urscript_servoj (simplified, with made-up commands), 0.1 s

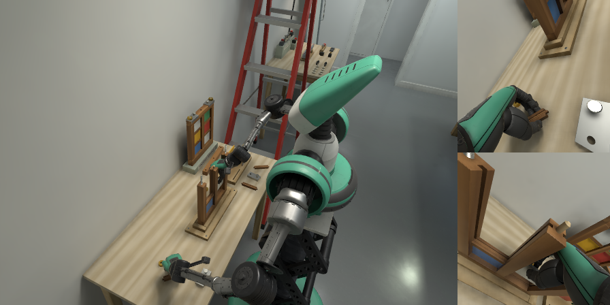R joints 77 35 -105 119 30 -78 96, 403 -33 174, -1 -1 -100, 100 1 -1, 0, tips 16 39 124, 25 53 126, 6 54 125, -10 43 56, -22 42 51. L joints -1 69 -35 89 103 -25 -56, 370 374 15, 1 0 -100, -77 64 -1, 13, tips 15 -31 124, 25 -58 126, 6 -60 125, -10 -43 56, -22 -42 51. Torso joints 364. Base. Camera -33 886 1158, 30 -72 -62, -90 -43 5
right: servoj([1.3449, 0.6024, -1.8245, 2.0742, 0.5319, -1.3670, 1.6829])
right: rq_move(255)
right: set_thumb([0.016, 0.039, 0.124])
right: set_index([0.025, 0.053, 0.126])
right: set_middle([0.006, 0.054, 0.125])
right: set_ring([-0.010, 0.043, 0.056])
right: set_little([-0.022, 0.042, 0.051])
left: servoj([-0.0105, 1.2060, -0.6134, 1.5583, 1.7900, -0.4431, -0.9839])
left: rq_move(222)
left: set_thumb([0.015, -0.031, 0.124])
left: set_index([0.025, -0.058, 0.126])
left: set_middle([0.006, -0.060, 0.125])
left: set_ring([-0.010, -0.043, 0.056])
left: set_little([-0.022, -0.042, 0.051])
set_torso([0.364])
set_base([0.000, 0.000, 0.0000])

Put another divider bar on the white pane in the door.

right: servoj([1.2892, 0.5793, -1.8661, 2.0091, 0.4569, -1.3168, 1.7137])
right: set_thumb([0.018, 0.058, 0.116])
right: set_index([0.022, 0.044, 0.122])
right: set_middle([0.006, 0.045, 0.120])
right: set_ring([-0.010, 0.042, 0.056])
right: set_little([-0.021, 0.042, 0.051])
left: servoj([-0.0079, 1.1986, -0.6170, 1.5504, 1.7859, -0.4450, -0.9857])
left: rq_move(254)
left: set_thumb([0.018, -0.053, 0.117])
left: set_index([0.022, -0.047, 0.122])
left: set_middle([0.006, -0.051, 0.121])
left: set_ring([-0.011, -0.043, 0.055])
